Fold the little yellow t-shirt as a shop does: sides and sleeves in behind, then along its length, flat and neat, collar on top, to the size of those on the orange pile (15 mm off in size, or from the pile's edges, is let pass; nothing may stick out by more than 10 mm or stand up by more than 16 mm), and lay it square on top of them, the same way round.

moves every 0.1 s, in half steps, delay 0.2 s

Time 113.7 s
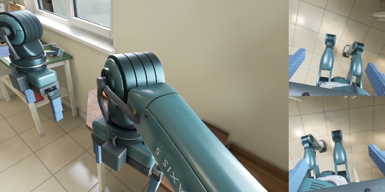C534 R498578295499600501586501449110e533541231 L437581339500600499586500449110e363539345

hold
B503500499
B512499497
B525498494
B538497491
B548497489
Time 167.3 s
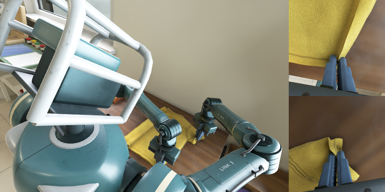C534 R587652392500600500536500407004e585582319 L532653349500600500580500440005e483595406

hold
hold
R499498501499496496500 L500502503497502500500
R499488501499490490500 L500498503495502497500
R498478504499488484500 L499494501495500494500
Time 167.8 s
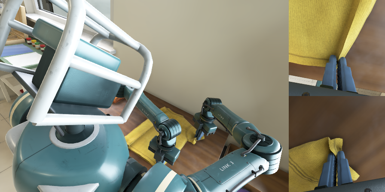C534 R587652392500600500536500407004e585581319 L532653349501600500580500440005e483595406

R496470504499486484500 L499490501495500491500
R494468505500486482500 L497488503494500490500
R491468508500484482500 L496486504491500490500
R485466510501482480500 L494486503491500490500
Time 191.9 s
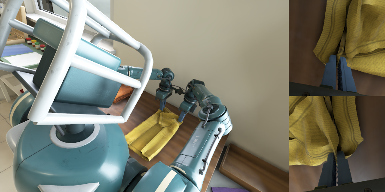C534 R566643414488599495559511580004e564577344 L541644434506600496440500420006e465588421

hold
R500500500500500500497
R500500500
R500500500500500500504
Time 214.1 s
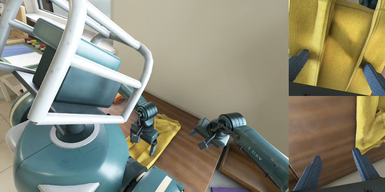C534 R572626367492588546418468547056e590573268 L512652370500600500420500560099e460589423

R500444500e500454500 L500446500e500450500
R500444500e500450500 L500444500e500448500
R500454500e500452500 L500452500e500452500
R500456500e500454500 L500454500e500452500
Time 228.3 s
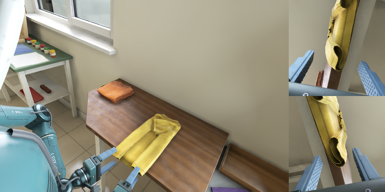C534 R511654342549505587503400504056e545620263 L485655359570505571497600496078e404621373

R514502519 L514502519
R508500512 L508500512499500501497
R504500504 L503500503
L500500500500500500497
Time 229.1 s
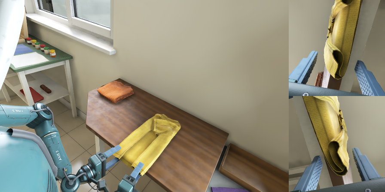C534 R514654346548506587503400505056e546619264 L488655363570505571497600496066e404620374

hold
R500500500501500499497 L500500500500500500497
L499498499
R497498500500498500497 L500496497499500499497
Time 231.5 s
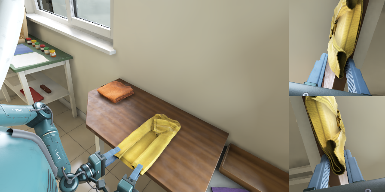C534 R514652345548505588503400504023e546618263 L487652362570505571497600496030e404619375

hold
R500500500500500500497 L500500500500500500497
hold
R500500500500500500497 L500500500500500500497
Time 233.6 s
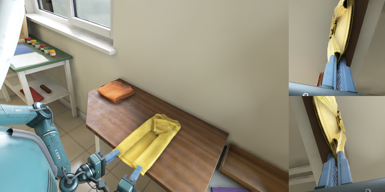C534 R513652345548505588503400504004e546618263 L487652362570505571497600496004e404619375

hold
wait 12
R499496499499500501500 L497496497499500501500
R496494496497500503500 L496494496497500503500
R496490493496500504500e507490502 L495490494496500504500
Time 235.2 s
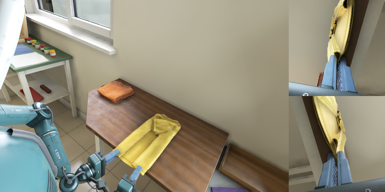C534 R513652345548505588503400504004e546618263 L487652362570505571497600496004e404619375

R495488491494500505500 L493488493494500505500
R494484490491500505500 L494484490491500505500e498488510
R494480490490500506500 L494480490490500506500
R492478488488500508500 L492478488488500508500
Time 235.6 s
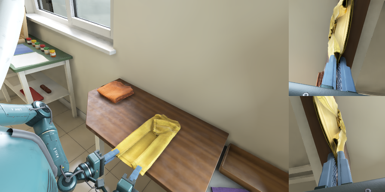C534 R512650344548510587506401508004e548616263 L486650361570510571494599492004e403618376

R491474487487500509500 L491476487487500509500
R490468485484500512500 L490470485484500512500
R488464484479500516500 L488464484479500516500
R488462484476500518500 L490460485475500517500
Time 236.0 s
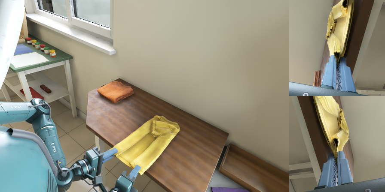C534 R511645341547521586513402517004e550613262 L484645358569521569487598483004e401615378

R490460485473500518500 L490458485473500518500
R492458488472498520500e515466514 L492458488472500520500e509474516
R494458490472498520500e516462518 L492458491472500522500e515470516
R495460491470500521500 L493458493470500521500
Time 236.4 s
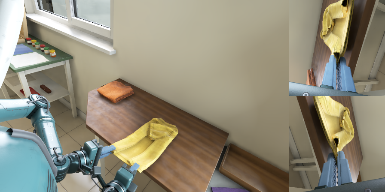C534 R508637338543542580525409534004e553608262 L482637355565542563475591466004e402611381

R496462493470500521500 L497460494470500521500
R501466501469498519500 L503464503470500521500
R509470510471498518500 L508466509473500521500
R514472519473500518500 L514470519473500521500
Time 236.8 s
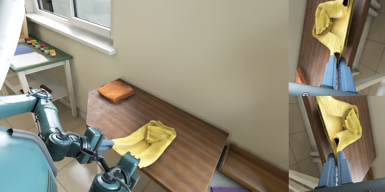C534 R507628336534563570538423551004e556601266 L481628354557563552462577449004e404606383

R518474524473500518500 L520472525473500518500
R522478531475500517500 L524478530475500517500
R525482534478500517500 L525482534476500516500
R529486538479500516500 L529484538478500514500
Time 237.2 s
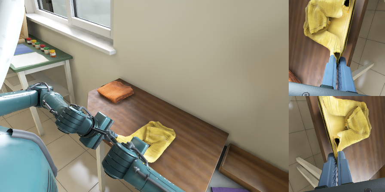C534 R511622341524579556548440564004e557594269 L484622358547579539452560436004e407600386

R532488541481500514500 L530484540479500513500
R529492541482500513500 L530490540482500513500
R526496538484500512500 L529494538484500512500
R525498537485500510500 L526498535485500510500
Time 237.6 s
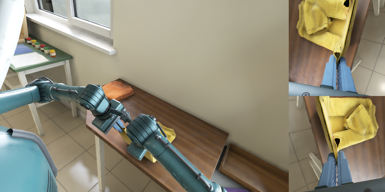C534 R517619349515589544554456572004e557590272 L491619366538589526446544428004e410596386

R524500533487500509500 L524498533488500508500
R522498531488500508500 L521500530490500506500
R521498527490500506500 L520500528491500508500
R518500524491500505500 L520500525491500508500
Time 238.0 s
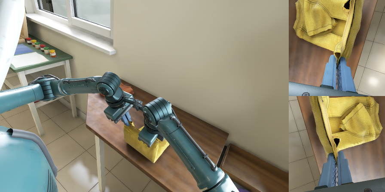C534 R522618356507594534557468576004e556588277 L496619373531594517443532424004e414594386

R516500521494500505500 L516500521491500505500
R509500513496500504500 L508500512
hold
hold
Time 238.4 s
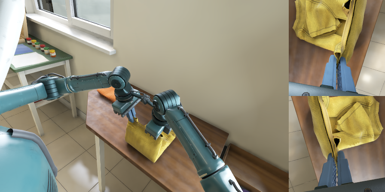C534 R526618361503596529558475577004e554587280 L500619378526596511442524422004e417593386

R500500500 L500500500
hold
hold
hold
hold
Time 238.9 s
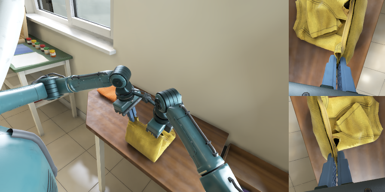C534 R526618361503596528558475578004e554587281 L500618378526596511442525422004e417593386

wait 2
R508502509 L508502509500500503500
R516504518497500500500 L514502519
R520506525 L521506527500502503500
R522508528499500501500 L524508530
R525512531 L528512531499500501500
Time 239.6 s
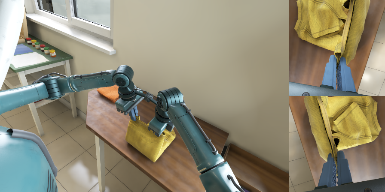C534 R529619364503596527558477578004e553587283 L502619382525596510441523422004e419592385

R529516533499502501500 L531516534499500501500
R529520536499502501500 L532520539
R530524537499502501500 L532524541500502500500
R529530538499500501500 L532530539499502501500
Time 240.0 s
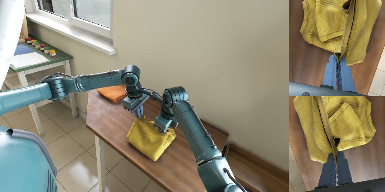C534 R534622371502597526559478578004e551587286 L509622389524597509441522423004e424591384

R532536539499502501500 L533536537
R530538537499502501500 L533538537
R529540536499502501500 L530542537500502503500
R526542533499502501500 L528544534
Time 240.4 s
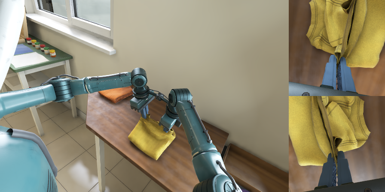C534 R541629379501597524560480577004e547588292 L516629397523597508440520423004e431591381

R524544530499502501500 L524544530
R521544527 L521542527500502500500
R518542524499500501500 L520542525499502501500
R516538521 L517538519
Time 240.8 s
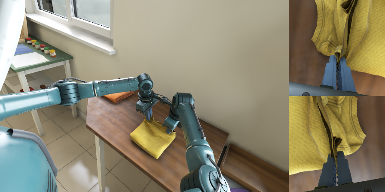C534 R546638385500597523561482577004e541590298 L521639404522597507438519424004e438591376

R513534518499502501500 L515536516
R512530516 L510532515500500500500
R511526512 L509526510
R505516506 L505514506
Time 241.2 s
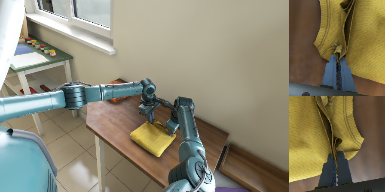C534 R549646389499598522562483577004e535590303 L524646407521598506438518424004e446590371

R501506501
hold
L500500500499500501500
hold
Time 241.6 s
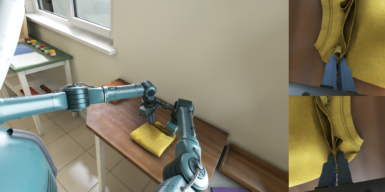C534 R550648390500598522562483577004e533590304 L525648408521598506438518424004e448589369

hold
hold
R500500500500500503521 L500500500501502499522
hold
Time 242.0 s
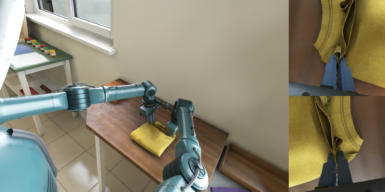C534 R550648390500598522562483577004e533590304 L525648408521598505438517424004e448589368

R501500501 L501500501501500499500
R503498503501500499500 L503500503
R504496507504502499500 L504498507503500497500
R506496510506502497500 L506496510504500496500
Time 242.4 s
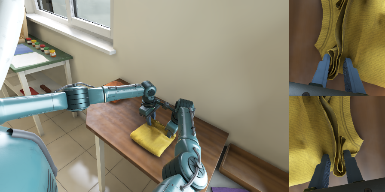C534 R550647390499597522562483577025e533590305 L525648408522597506438519424026e448589369

R509496513506500495500 L509494513506500495500
R512494516507500493500 L512494516507500493500
R513492518509500495500 L513492518507500493500
R514490519509500495500 L514490519509500495500
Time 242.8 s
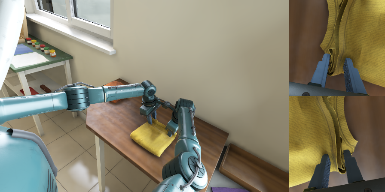C534 R552646392502596527562478575025e533590305 L527647411525596510438524425026e448589369

R513488521507500493500 L515486516509500495500
R512484519507500493500 L515484516509500495500
R510480515506500495500 L509480516506500495500
R509474510506500497500 L509474510504500496500
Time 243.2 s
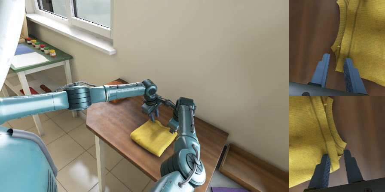C534 R555644396506595532561471574025e532588306 L530644415529594516439531427026e450587368

R505466506504500499500 L504466504503500497500
R503464500503500497500e519484488 L501464501503500497500
R501476499 L499476501
hold
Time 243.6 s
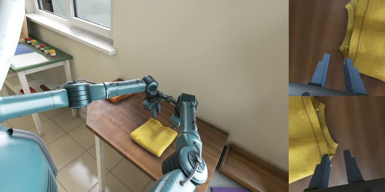C534 R556637398508593535560467573025e534586306 L531638416531593518440534428026e448585370

L500500500
hold
R499498499500502500503 L497498500
R495498497501506501500 L484498501503498497500
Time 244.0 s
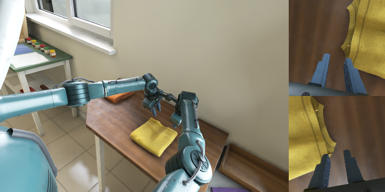C534 R557636398508593535560467573025e534585305 L531637416532593519440535428026e448585370

R493498495500512503504 L469496501506498497504e439520543
R491496492498518507500 L458496498506498497500
R489494491497520508504 L452494492507498496506
R487494488495522510500 L445494487509498495500
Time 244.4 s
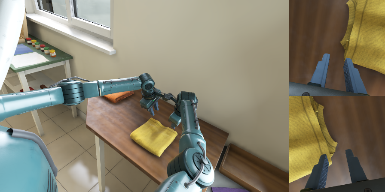C534 R555636397509594534566469568032e535585304 L526636416533592522442538428030e438588377

R485496489495524510505 L440494484510500494500
R482494489495526510500 L436496477510500494500
R481496488495528510506 L431498468513500494506
R478496487495530510500 L428498462516498491500
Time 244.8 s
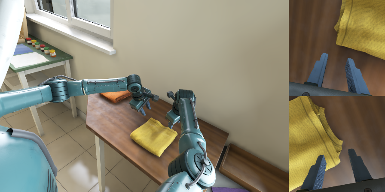C534 R552635395508595530579476556041e536585304 L513635412536588529444546431033e420594385

R477496489494530511506 L425498457518498490503
R474496489494532511500 L423500450519498488500
R474498489494534511506 L424502448521498487504
R472500487494536511500 L424506442522498486500
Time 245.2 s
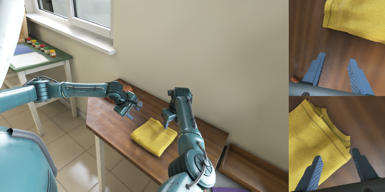C534 R547634392507597525591484538053e535586304 L497635404542581541449558437042e400598387

R471500488494536511507 L427508439522498486504
R469502490494536508500 L431510438525498486500
R469502490492536509506 L434512438526498484504
R471504491492538509500e491498505 L440516439525498483500
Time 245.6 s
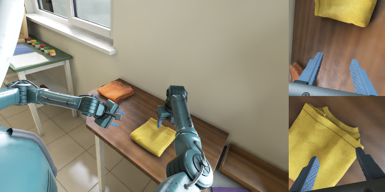C534 R541634390505598519599492513066e534587305 L481636391549568554457573447050e383603384

R474504491494538508506 L445516442525498483504
R474506491493536507500 L454516445525496483500e466530471
R474508491493536507506 L460518450525496483503
R476510494493536507500 L467520454524496484500
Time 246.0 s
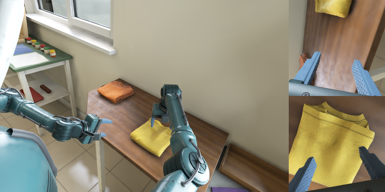C534 R535635388504599513599498486078e533587306 L469639379556551566469586460058e372609378

R479510495493536507506 L473522457522498486503
R480512496491534505500 L479522462521498487500
R483512496493532504505 L485522468519498488503
R486514496493530504500 L489524475516496488500
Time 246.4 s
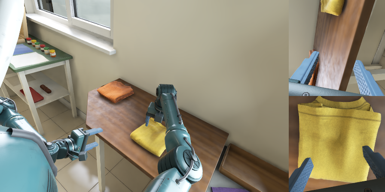C534 R530637387502600507592501461090e529588308 L463643370559533573479594474064e369617371

R489514497494530503504 L491524478515498490503
R490514498494528503500 L495524483513498491500
R493514498494524503500 L498524486512498492500
R496514498496516501500 L501524489509498492500
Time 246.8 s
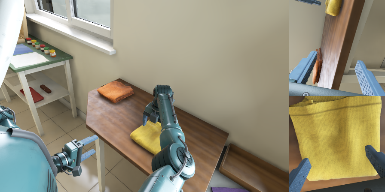C534 R528640386501600502582501442099e526588310 L461648365560521577487598484070e369622366

R497512500 L502522493506498495504e513514494
R497512500 L502522496506498497500
R499510501 L503518497506498497500
R500506500 L500512497
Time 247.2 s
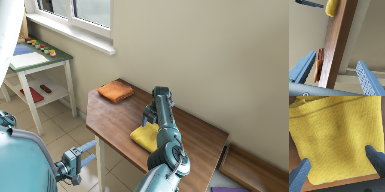C534 R527643386500600500577500437099e524589311 L461653364559513579492599489074e372626364

hold
hold
hold
R494492490500498500504
R486486478500498500508
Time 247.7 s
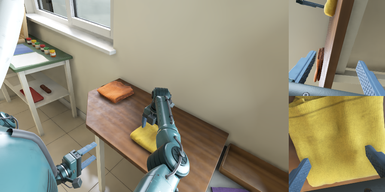C534 R527643386500600500577500437099e524590311 L461654363559512580493599491074e372627363

R479486468500498500500
R475490463499498501500e534514472
R474496462499496501500
R474502462
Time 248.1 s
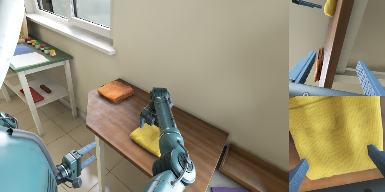C534 R524641381500600501578500438107e530593306 L461654363559512580493599491074e372627363

R478510469
R486514481500500500500
R491518490
R496516496
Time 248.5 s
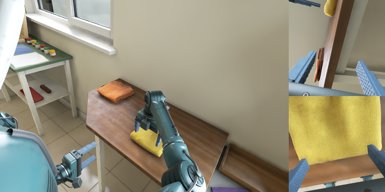C534 R519642375500600500579500439107e534597301 L461654363559512580493599491074e372627363

R500512500
hold
R500500500
hold
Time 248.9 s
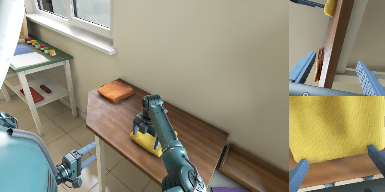C534 R518645374500600500579500439107e534598301 L461654363559512580493599491074e372627363

R500500500
R500504500
R500508500
R501512499
R500512500
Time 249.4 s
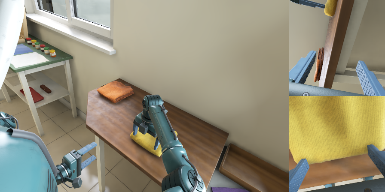C534 R518645374500600500579500439107e534598301 L461654363559512580493599491074e372627363

R500512500
R500512500
R500512500
R500510500
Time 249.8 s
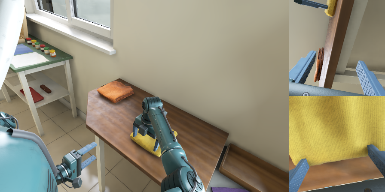C534 R518648374500600500579500439107e533600300 L461654363559512580493599491074e372627363

R500510500
R500510500
R500510500
R499510501
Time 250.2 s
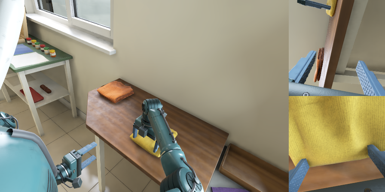C534 R518650374500600500579500439107e533600300 L461654363559512580493599491074e372627363

R500510500
R500508500
R500508500
hold
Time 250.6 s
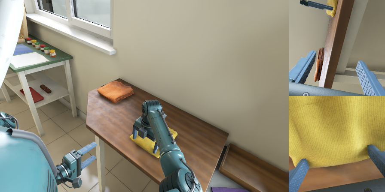C534 R518651374500600500579500439107e533601300 L461654363559512580493599491074e372627363

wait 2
R494506500
R486506502
R477506504
R471506504
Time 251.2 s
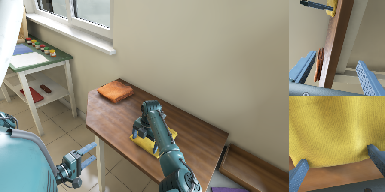C534 R517651374500600500579500439107e532601301 L461654363559512580493599491074e372627363

R467506505
R463506506
R458506508
R456504507500498503500
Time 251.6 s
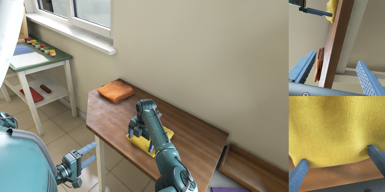C534 R511651375500600500579500439107e529601303 L461654363559512580493599491074e372627363

R454504506
R453506507
R451506509500498500500
R450504510
